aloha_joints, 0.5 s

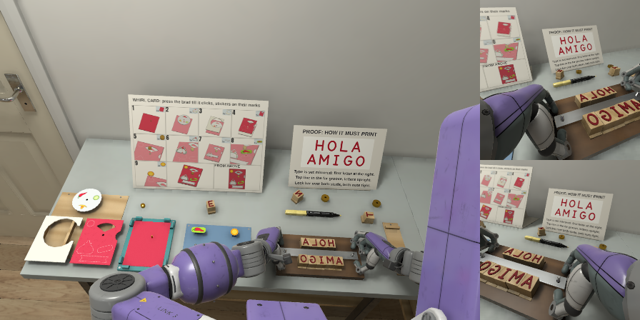R joints 68 55 -83 120 16 -45 96, 433 -81 18, 0 47 -88, 100 0 0, 21, tips 17 22 106, 17 72 108, 6 43 73, -10 41 65. L joints 65 61 -80 120 19 -38 92, 431 116 15, -1 -47 -88, -100 0 1, 21, tips 17 -22 106, 17 -73 107, 6 -43 73, -10 -41 64. Torso joints 457. Base. Camera -17 260 894, 67 -1 -74, 4 -100 5
[1.135, 1.061, -1.394, 2.086, 0.339, -0.666, 1.602, 0.22, 0.017, -0.022, 0.106, 0.017, -0.073, 0.107, 0.006, -0.043, 0.073, -0.010, -0.041, 0.064, 1.182, 0.964, -1.445, 2.100, 0.273, -0.779, 1.682, 0.22, 0.017, 0.022, 0.106, 0.017, 0.072, 0.108, 0.006, 0.043, 0.073, -0.010, 0.041, 0.065, 0.457, 0.000, 0.000, 0.000]

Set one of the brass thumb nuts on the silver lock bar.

[1.181, 1.105, -1.381, 2.151, 0.415, -0.701, 1.573, 0.33, 0.016, -0.015, 0.108, 0.016, -0.080, 0.109, 0.006, -0.044, 0.073, -0.010, -0.040, 0.066, 1.225, 1.004, -1.428, 2.165, 0.344, -0.814, 1.655, 0.34, 0.016, 0.014, 0.108, 0.016, 0.079, 0.109, 0.006, 0.043, 0.073, -0.010, 0.040, 0.066, 0.457, 0.000, 0.000, 0.000]
